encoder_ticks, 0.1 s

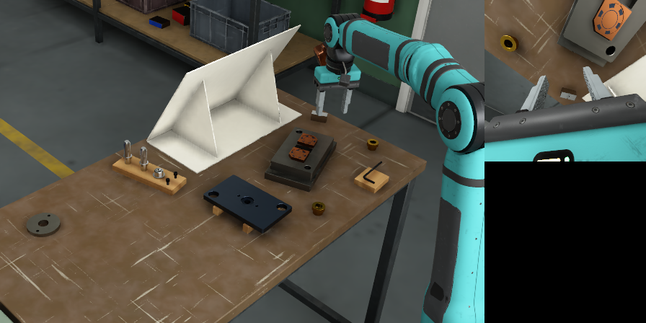R joints 38 8 96 0 77 2, 586 -416 916, 0 0 -100, 64 76 0, 61. Camera -39 1036 1831, 43 -70 -58, -83 -56 6
2486,2134,3136,2051,2921,2066,61

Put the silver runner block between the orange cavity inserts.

2495,2184,3074,2051,2933,2193,61
